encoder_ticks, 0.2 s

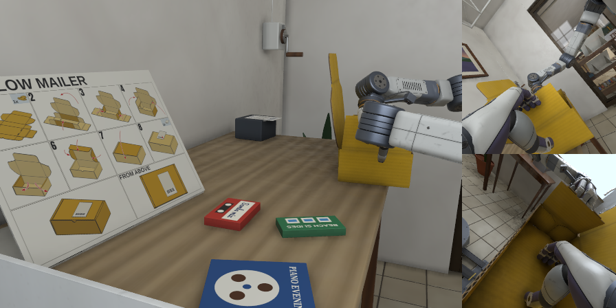R joints 61 23 -63 74 90 -73 -54, 575 -33 797, 1 1 -100, -7 100 1, 70, tips 15 3 124, 21 87 125, 4 88 125, -12 90 121, -27 89 109. L joints 42 48 -43 87 136 -61 -79, 539 141 892, 6 -68 -73, -7 72 -69, 70, tips 15 -4 124, 21 -88 126, 4 -90 125, -13 -90 121, -28 -92 108. Torso joints 612. Base. Camera 484 1091 1079, 40 -89 -24, -91 -41 0
2742,2313,1336,2896,3072,1223,1433,70,15,3,124,21,87,125,4,88,125,-12,90,121,-27,89,109,2525,2599,1554,3040,3598,1354,1149,70,15,-4,124,21,-88,126,4,-90,125,-13,-90,121,-28,-92,108,612,0,0,2048

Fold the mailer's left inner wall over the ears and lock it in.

2735,2310,1332,2883,3070,1226,1423,69,15,6,124,21,89,125,4,89,125,-12,90,121,-28,91,108,2564,2575,1503,3056,3533,1394,1204,71,14,-4,124,21,-90,126,4,-90,125,-13,-90,121,-28,-92,109,612,0,0,2048
